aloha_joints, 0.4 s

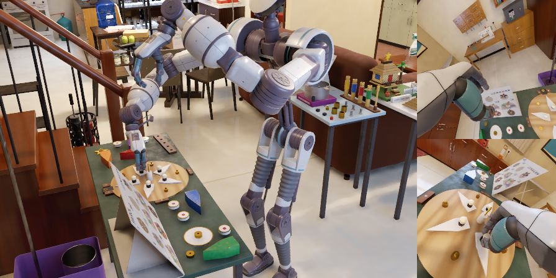R joints 54 64 -63 100 91 -46 -40, 603 -303 855, 0 0 -100, 46 89 -1, 10, tips 21 43 153, 30 73 155, 6 74 155. L joints 100 26 -58 103 58 -108 62, 693 7 1371, -1 0 -100, -100 0 1, 50, tips 22 -23 153, 30 -93 155, 6 -93 154. Torso joints 547. Camera 1436 1262 1819, -56 -70 -43, -77 64 -3
[1.745, 0.446, -1.011, 1.794, 1.011, -1.881, 1.086, 0.42, 0.022, -0.023, 0.153, 0.030, -0.093, 0.155, 0.006, -0.093, 0.154, 0.946, 1.109, -1.102, 1.742, 1.587, -0.806, -0.703, 0.08, 0.021, 0.043, 0.153, 0.030, 0.073, 0.155, 0.006, 0.074, 0.155, 0.547]

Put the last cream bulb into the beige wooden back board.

[1.743, 0.447, -1.013, 1.793, 1.010, -1.879, 1.085, 0.43, 0.022, -0.022, 0.154, 0.030, -0.094, 0.155, 0.006, -0.093, 0.155, 0.689, 1.099, -0.854, 1.896, 0.998, -0.776, 0.132, 0.00, 0.023, 0.054, 0.150, 0.029, 0.066, 0.153, 0.006, 0.070, 0.153, 0.547]
